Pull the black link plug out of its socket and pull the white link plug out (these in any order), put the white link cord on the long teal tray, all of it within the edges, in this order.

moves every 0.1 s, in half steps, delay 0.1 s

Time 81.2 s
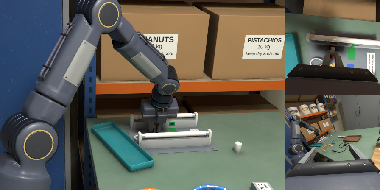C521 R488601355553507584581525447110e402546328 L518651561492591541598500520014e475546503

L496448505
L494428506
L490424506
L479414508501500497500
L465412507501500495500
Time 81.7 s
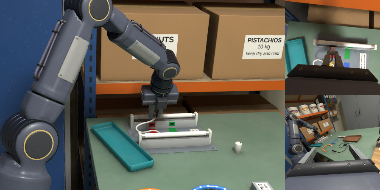C521 R488601355553507584581525447110e402546328 L517638563492591542598500520014e468541500

L455408506502498492500
L449404500503496489500
L448426480503486489500
L449450458505474490500
L457478444505466490500
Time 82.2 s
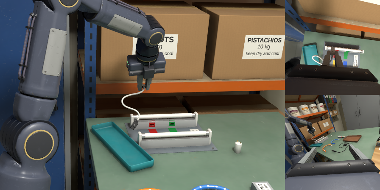C521 R488601355553507584581525447110e402546328 L506614562498590543597491524014e451533490

L467502438504464491500
L473516435502462492500
L472518433502462492500e478494476
L473518435504464491500
L474518437504464491500
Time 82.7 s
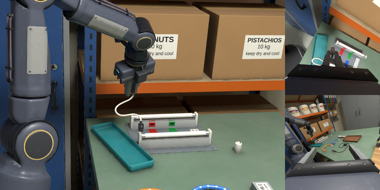C521 R488601355553507584581525447110e402546328 L497614547492589545584482551014e440531482

L478514448503470493500
L484510461500478496500
L490506480499488498500
L497502495
hold
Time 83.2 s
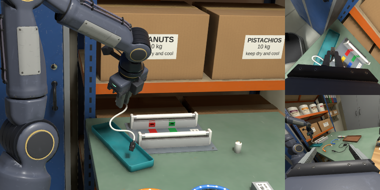C521 R488601355553507584581525447110e402546328 L491617534485588544566476571014e436530479

hold
hold
hold
hold
L498500501
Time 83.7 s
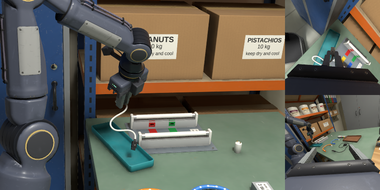C521 R488601355553507584581525447110e402546328 L491618533485589544566476571014e437530479

hold
hold
hold
hold
hold
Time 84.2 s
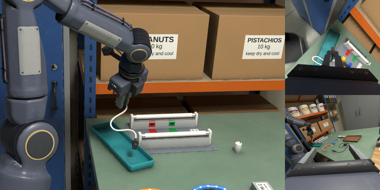C521 R488601355553507584581525447110e402546328 L491618533485589544566476571014e437530479

hold
L499522505501498495500
L499546510502496492500
L498560513504494491500
L499560514504494491500
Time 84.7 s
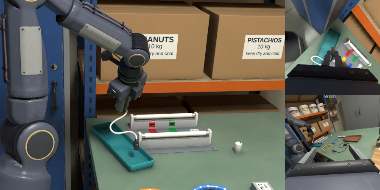C521 R488601355553507584581525447110e402546328 L491623535487589544564474572014e439530480

L496554521504492491500
L496548528502488492500
L494544534501486495500
L494538536501486495500
L490534534498486497500
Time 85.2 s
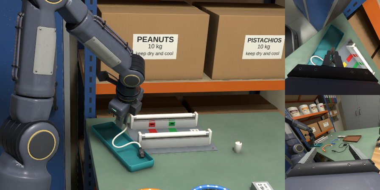C521 R488601355553507584581525447110e402546328 L491637541489588545555468577014e448532487

L488530526495490499500
L486528523488492500500
L482524517485494502500
L482522513483496503500
L485522509480498502500
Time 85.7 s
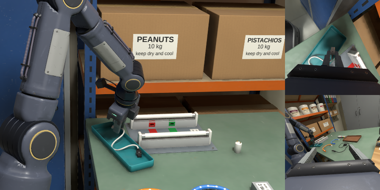C521 R488601355553507584581525447110e402546328 L489645548485591539547472584014e455535493

L486520508479498503500
L490518506481500504500
L492512502489502502500
hold
hold
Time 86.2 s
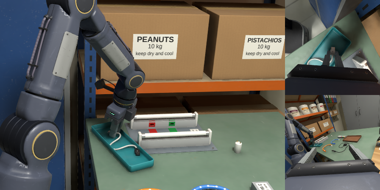C521 R488601355553507584581525447110e402546328 L485651550481596522547489588014e460538498

hold
hold
L498498501498500501511
hold
hold
hold
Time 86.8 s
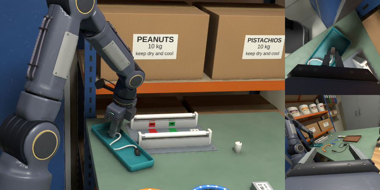C521 R488601355553507584581525447110e402546328 L485651550481596521547490588022e460538498

L499496498
L498478497
L499456494501500502511
L500442488504500502500
L504436479504502502534
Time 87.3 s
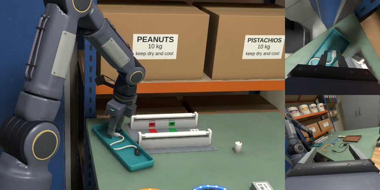C521 R488601355553507584581525447110e402546328 L485648550481596522547490588032e458536496

L508428467508506502500
L513422460512510504540
L514422457514510503533
L511432461512508504531
L508450470509506504500
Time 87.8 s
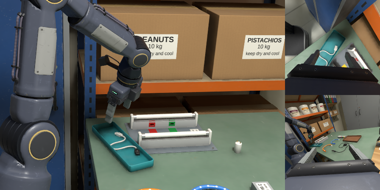C521 R488601355553507584581525447110e402546328 L488627540480593532553483583093e445531484

L507466480505504501500
L502482492503502501500
L499494498
hold
L498500501
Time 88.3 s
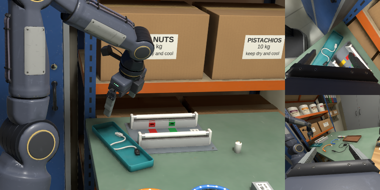C521 R488601355553507584581525447110e402546328 L489619535480591537556480580110e440530481

hold
hold
hold
hold
hold
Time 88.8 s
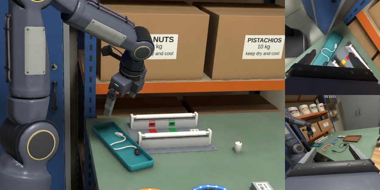C521 R488601355553507584581525447110e402546328 L490619535480591537556480580110e440530481

hold
hold
hold
hold
hold
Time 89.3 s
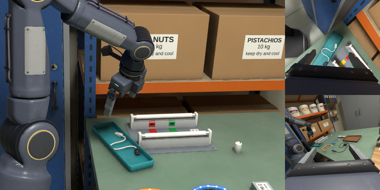C521 R488601355553507584581525447110e402546328 L490619535480591537556480580110e440530481

done
